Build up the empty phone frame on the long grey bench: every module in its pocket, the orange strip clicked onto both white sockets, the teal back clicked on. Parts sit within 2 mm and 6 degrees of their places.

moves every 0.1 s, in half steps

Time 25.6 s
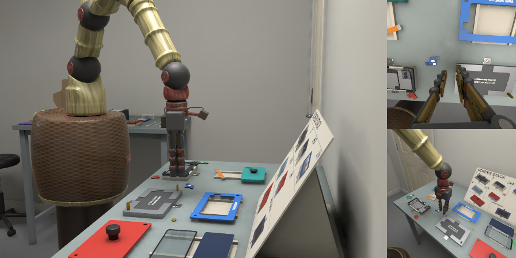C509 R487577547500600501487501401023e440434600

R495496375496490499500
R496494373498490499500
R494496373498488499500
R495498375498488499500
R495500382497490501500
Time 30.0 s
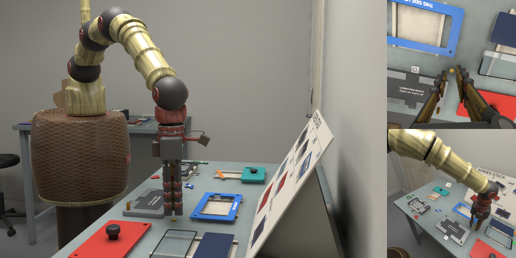C509 R486587491500600501502501400023e440468573

R499526504
R499516502
R497510503
R497506503498500499490
R497506503500500500490
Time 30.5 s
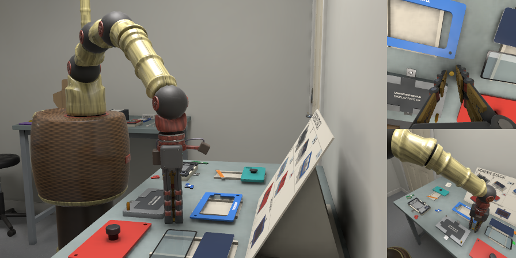C509 R486591491500600500502500400023e440471572

R497506503500498500485
hold
hold
hold
R497506501
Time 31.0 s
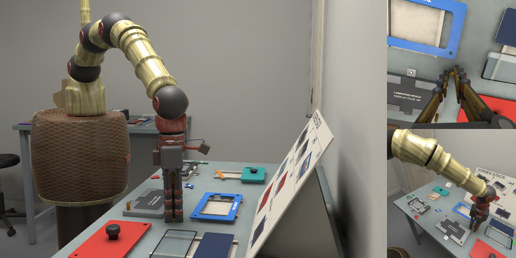C509 R486591491500600500503500400011e440472572

hold
hold
R497504503500500500497
hold
hold
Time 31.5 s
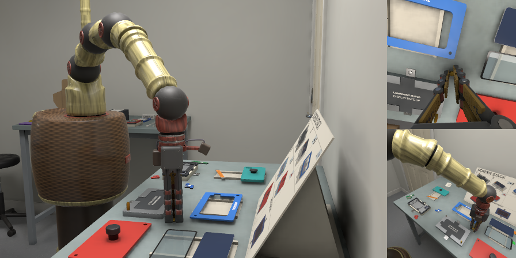C509 R486591491500600500503500400010e440472572

R497490503
R498472506
R499446515
R499430532
R502436566
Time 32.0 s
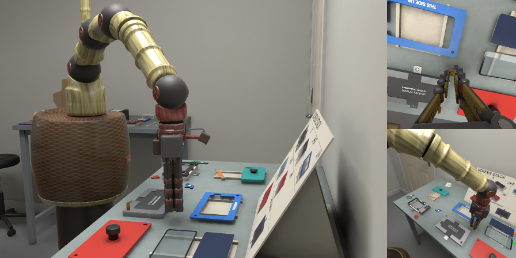C509 R486583494500600500503500400010e439463575

R507452600
R510474622
R511490631
R510498635
R510496635
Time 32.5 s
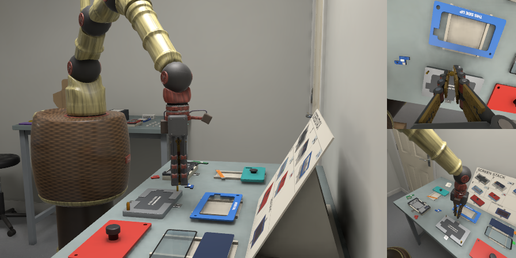C509 R489577525500600499503499400010e440441592

R511496637
R511498637
R511498637
R511498637
R511496636
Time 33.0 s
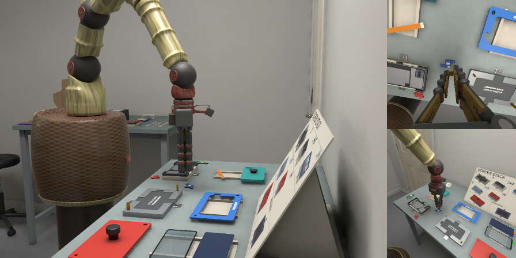C509 R492577562500600499503499400010e442429611

R511498636
R511498636
R511498636
R511498631
R510504622503500499500
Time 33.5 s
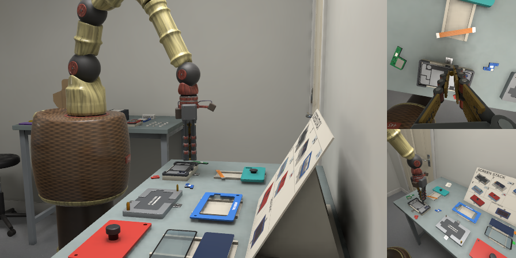C509 R495577598500600499503499400010e444422630

R508516592
R505528559
R503532527
R502528507
R499516497
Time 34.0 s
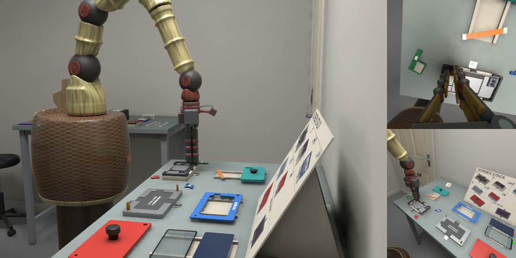C509 R497584612500600500503500400010e449424635

R496506499
R497500501
hold
hold
hold
hold
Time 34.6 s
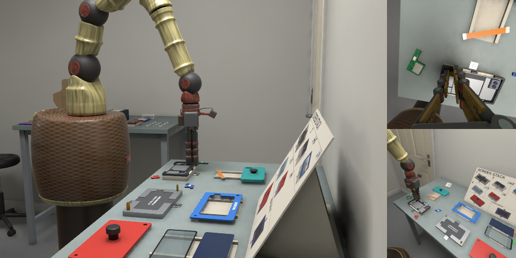C509 R497586612500600500503500400010e449425635

hold
R499498497
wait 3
R497496501
hold
hold
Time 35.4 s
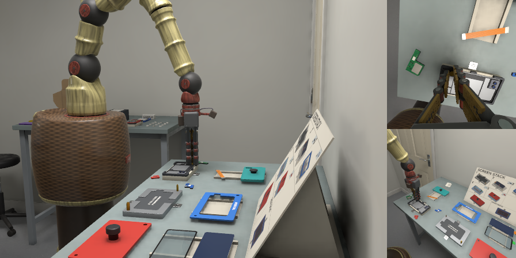C509 R497586611500600500503500400010e449425634

R498496499
hold
hold
R497498501500502500508
hold
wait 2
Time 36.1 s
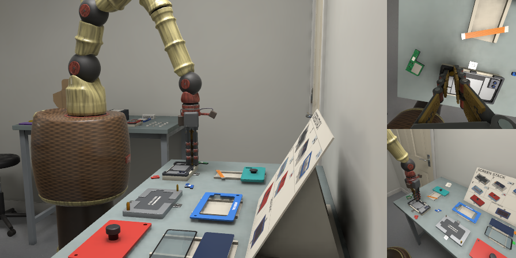C509 R497586611500600500502500400014e449425634

hold
hold
R497496501
R497488501
R498478499500498500516
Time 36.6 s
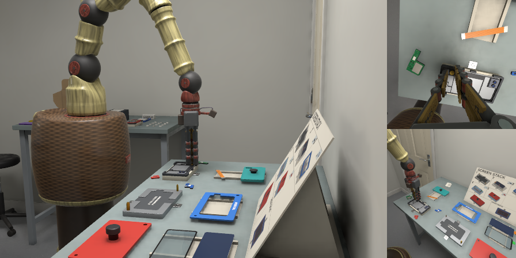C509 R497584611500600500502500400018e449425634

R493470495
R481470489500496500500
R458480475500490500500
R436490458500484500500
R419496446500480500500
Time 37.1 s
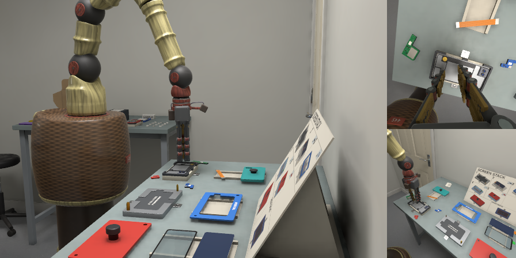C509 R489580606500600500510500400032e442420633

R413496440500480500500
R413498440497478501500
R416500445497478501500
R431504456499484502500
R450510467499488502500
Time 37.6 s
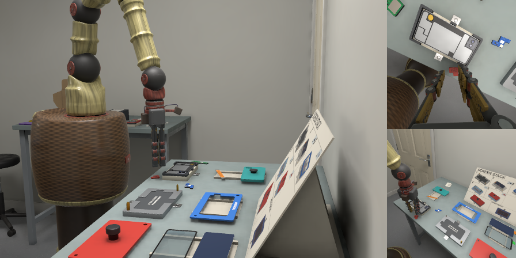C509 R466580590501600501529501404034e431418624

R474512482
R489510494
hold
hold
hold
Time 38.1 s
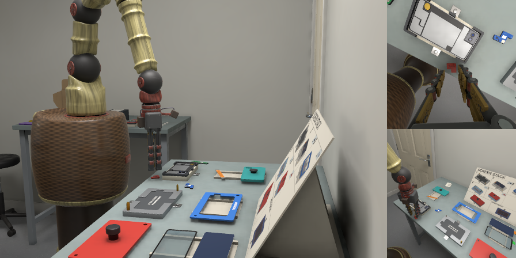C509 R464583589500600500531500405034e430420622

hold
R499504502
R499514502500498500500
R497522501
R497526501
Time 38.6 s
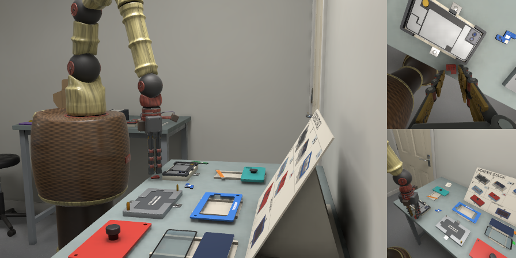C509 R464587588500600501531500405034e432422620

R497524501498500499500
R497518501
R497510503
R499506502
R499502502
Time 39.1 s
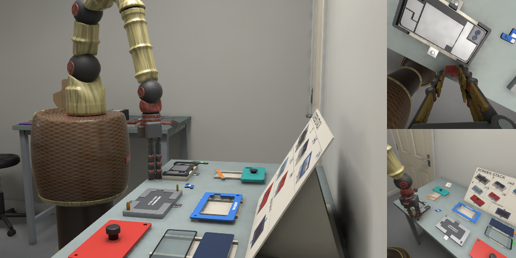C509 R463591588500600500532500405034e434425618

hold
R499502502500500500488
hold
hold
hold
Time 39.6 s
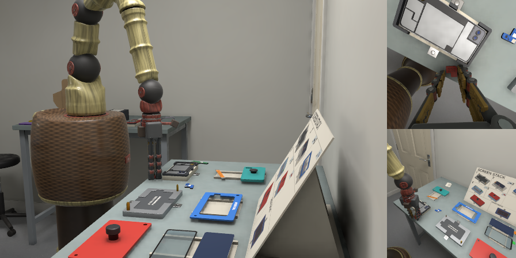C509 R464591589500600500532501405029e434425617

hold
hold
hold
hold
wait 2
R497482501
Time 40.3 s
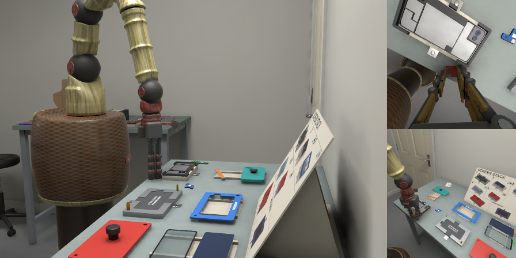C509 R464591588500600500532500405027e434425617

R499464502
R501446504498492499500
R502444511500480500500
R510460519500458500500
R520480526502434501500
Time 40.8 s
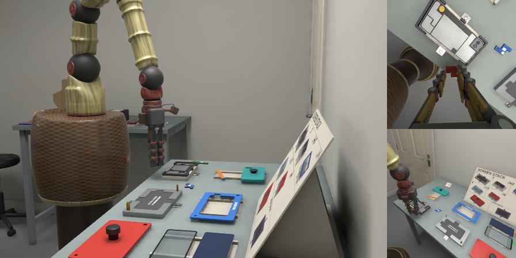C509 R465580590501600499547499412027e429418624

R527494533501416503500
R528498533500408500500
R528498535500406500500
R527496537500406500500
R527496537500406500500
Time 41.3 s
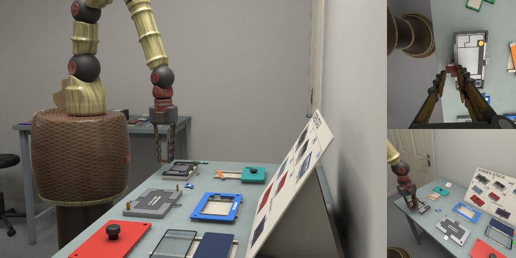C509 R474580600500600500599500484027e434418629

R527498537500406500500
R528498535500404500500
R528498535501404498500
R528496535501406498500
R528496535500406500500
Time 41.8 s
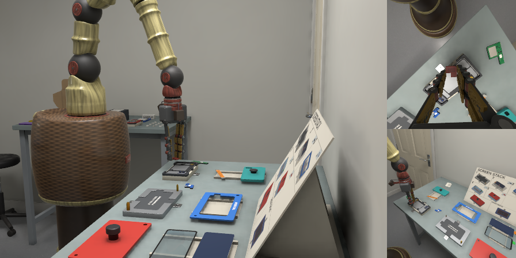C509 R482580609500600500574500567027e438418634

R528498535500408500500
R525500532500416500500
R517506523501436498500
R510514514501460498500
R504518506500480500500
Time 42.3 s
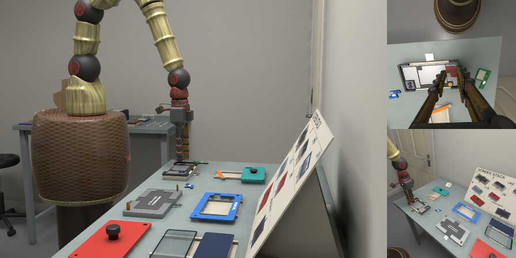C509 R487582615500600500526500597027e442420637

R499516502
R497510501
R497504501
hold
hold
R498498499
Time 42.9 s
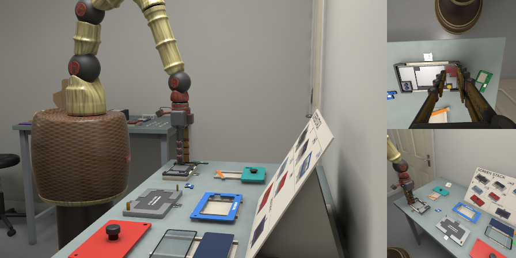C509 R487585615500600500523500597027e444422636

hold
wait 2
R497496501501502498500
hold
hold
R498498499
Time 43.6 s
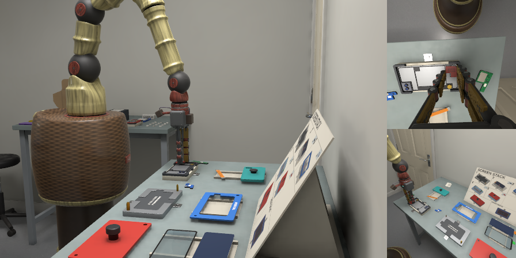C509 R487585615501600500524500597027e444422636

R498498499
hold
R497496501500500500510
R497496501500500500506
hold
hold
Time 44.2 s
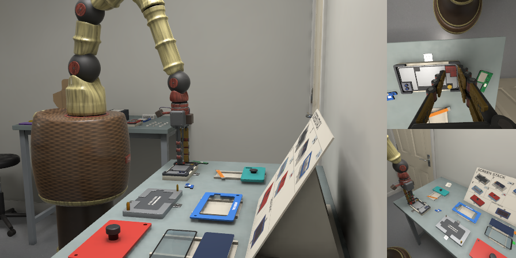C509 R487585615501600500524500597036e444422636

hold
R498490499
R499480502500500500517
R507474511500504500500
R516474527500512500500
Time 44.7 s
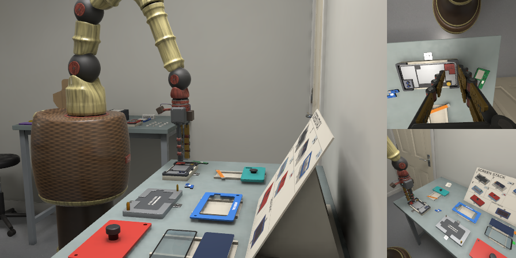C509 R488581617501600500526500596033e442420638

R538482556500526500500
R559494580500538500500
R562504583500540500500
R547510570502532501500
R526510541503520499500
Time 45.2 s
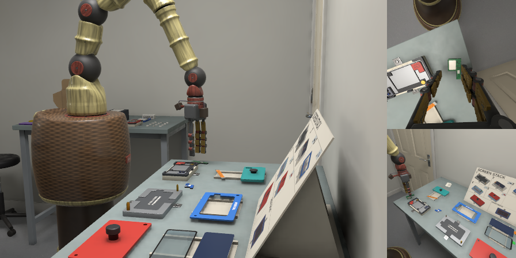C509 R502582635499600499553501584050e449421648

R508508513
R498504499
hold
R498498499
hold
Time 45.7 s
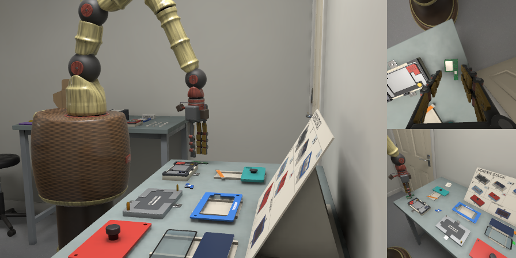C509 R502583636500600500555500584050e451423648

hold
hold
R496504499
R496512499
R496522499
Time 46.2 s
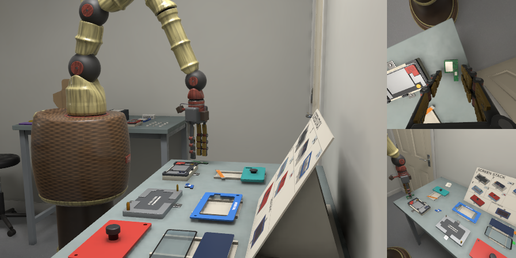C509 R502585636500600500555500584050e452424648

R498526499
R497524501
R496518501
R496512499
R499506497
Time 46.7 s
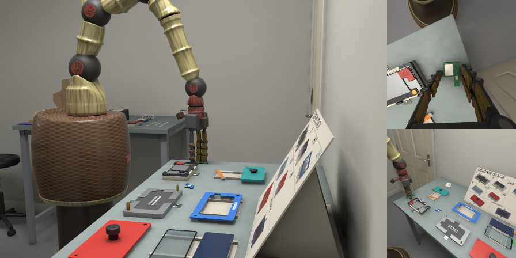C509 R502591636500600500555500584050e455428647

R500502500
R500502500500498500485
hold
hold
hold
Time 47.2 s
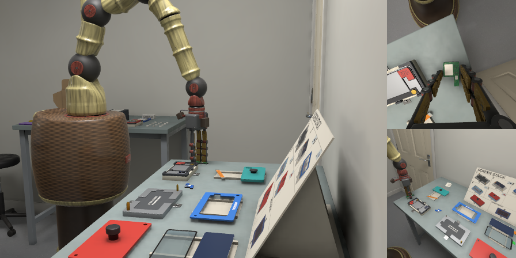C509 R502591636500600500554500584043e456428647

hold
hold
hold
R496502499500500500495
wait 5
R496484499
R494466498
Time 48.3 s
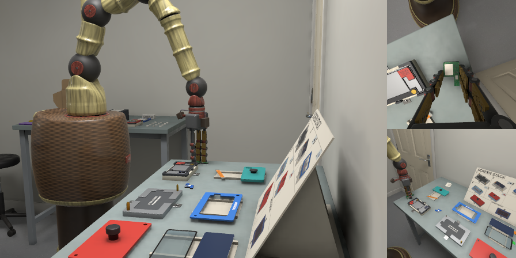C509 R502591636500600500554500584039e455427647

R493446491
R488442479500496500500
R479460450500490500500
R470482422500486500500
R463496402500482500500
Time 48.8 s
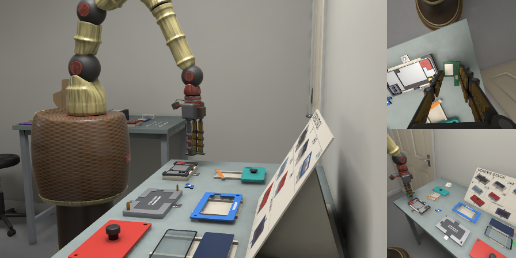C509 R498580626501600500549499587039e447420643

R460498392497480501500
R456498391497480501500
R456496391497478501500
R456496395497480501500
R462500404497482501500
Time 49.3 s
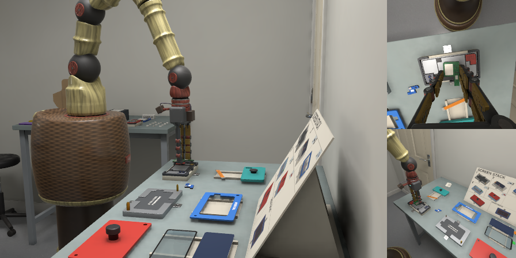C509 R488580600501600501533499594039e441421628

R470508430497486501500
R482516455497490501500
R491516482
R497514497
R499508502
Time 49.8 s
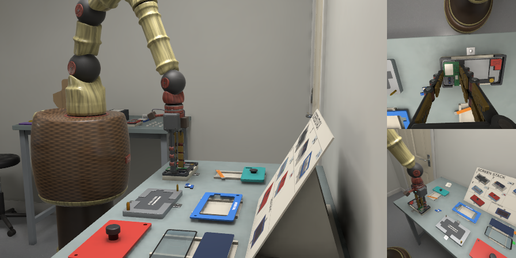C509 R483584586500600500524500597039e440425621

R499504502
R497502501
hold
hold
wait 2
R499496504
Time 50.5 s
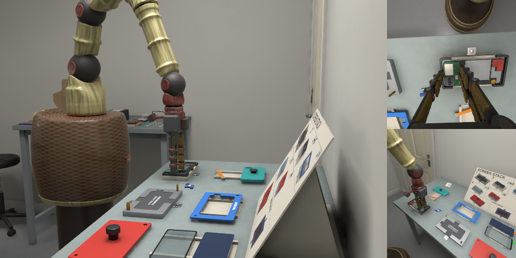C509 R483585586500600500524500597039e441426620

hold
R499496504
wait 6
R499496502
R499496502498500499500
hold
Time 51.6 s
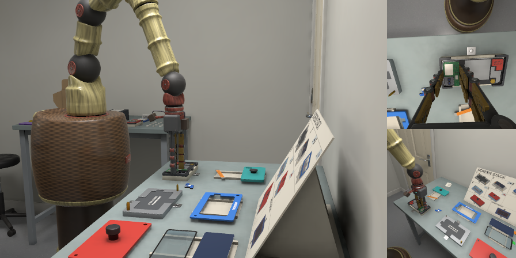C509 R483585586500600500524500597039e441425620

hold
hold
R499498502501500498510
R499498502501500498506
R497496501500500500500
hold
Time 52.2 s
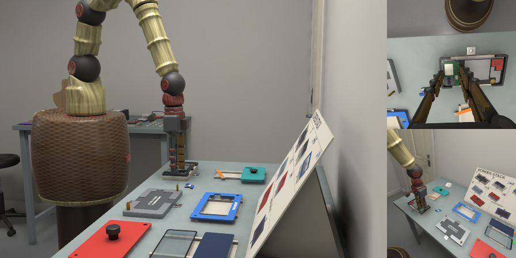C509 R483585586500600500524500597040e441425620

hold
hold
R499492502
R499484502
R500478500500496500500
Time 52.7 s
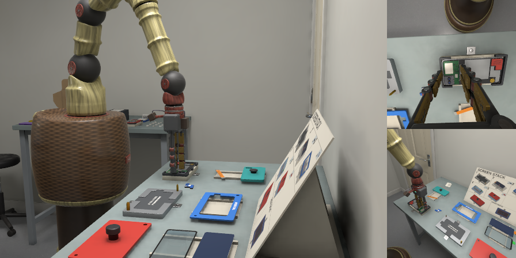C509 R483584586500600500524500597045e440425621

R499474496500488500500
R505478487500468500493
R512486472500442500500
R518494460499420502500
R523496453497406501500
